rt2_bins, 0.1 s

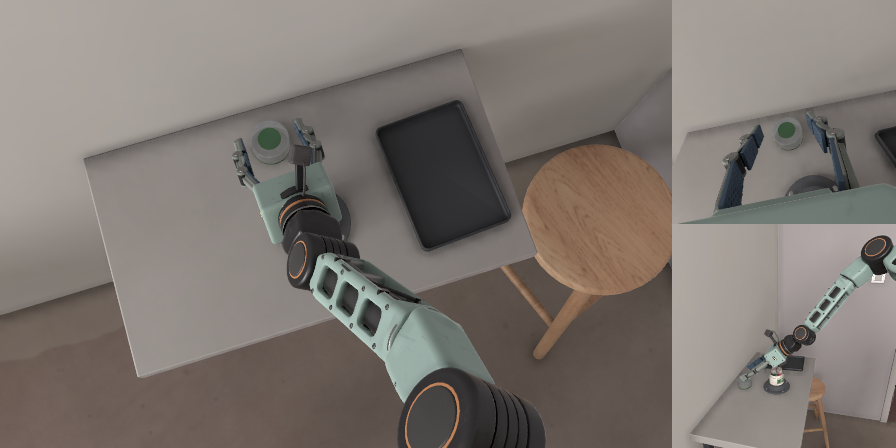R 661 245 73, 60 52 -61, 66 -75 1, 76. Camera 319 16 1226, 22 9 -97, 35 -94 0

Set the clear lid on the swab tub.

0 128 128 128 128 128 128 115
